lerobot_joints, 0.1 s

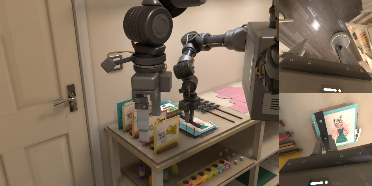R joints 81 40 -114 126 -76 -24 36, 364 -294 868, 1 -11 -99, -64 -77 8, 21. L joints -7 134 10 112 -71 40 126, 383 501 1247, 0 0 -100, 0 -100 0, 110. Torso joints 810. Base. Camera 258 1029 1521, 25 -90 -35, -97 -25 -4
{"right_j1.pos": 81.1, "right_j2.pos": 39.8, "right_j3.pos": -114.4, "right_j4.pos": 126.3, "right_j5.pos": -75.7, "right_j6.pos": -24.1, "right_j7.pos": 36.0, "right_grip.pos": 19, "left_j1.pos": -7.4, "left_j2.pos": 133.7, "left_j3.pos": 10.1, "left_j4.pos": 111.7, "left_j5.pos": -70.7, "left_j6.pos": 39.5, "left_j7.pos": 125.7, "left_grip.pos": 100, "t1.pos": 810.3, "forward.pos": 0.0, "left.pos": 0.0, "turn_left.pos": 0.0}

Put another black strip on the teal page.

{"right_j1.pos": 81.3, "right_j2.pos": 39.4, "right_j3.pos": -114.6, "right_j4.pos": 126.1, "right_j5.pos": -75.5, "right_j6.pos": -24.0, "right_j7.pos": 36.1, "right_grip.pos": 0, "left_j1.pos": -7.4, "left_j2.pos": 133.7, "left_j3.pos": 10.1, "left_j4.pos": 111.8, "left_j5.pos": -70.7, "left_j6.pos": 39.5, "left_j7.pos": 125.7, "left_grip.pos": 100, "t1.pos": 810.4, "forward.pos": -0.3, "left.pos": 0.0, "turn_left.pos": 0.0}
